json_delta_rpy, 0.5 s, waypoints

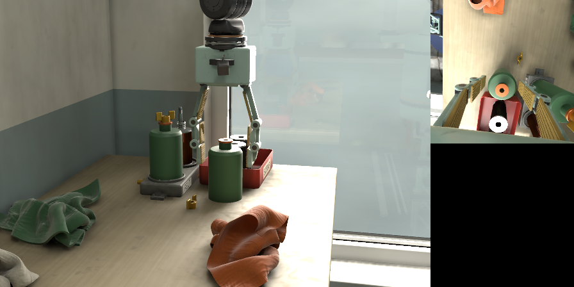R 291 630 100, -1 0 -100, 1 100 0, 100. Base. Camera -934 375 436, 95 22 -24, 22 -98 0

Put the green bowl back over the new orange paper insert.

{"arm": {"position": {"x": -0.1, "y": -0.2, "z": 0.6}, "rotation": {"roll": 0.1, "pitch": 0.0, "yaw": 0.0}, "grip": 0.35}, "base": {"forward": 0.0, "left": -0.1, "turn_left": 0.0}}
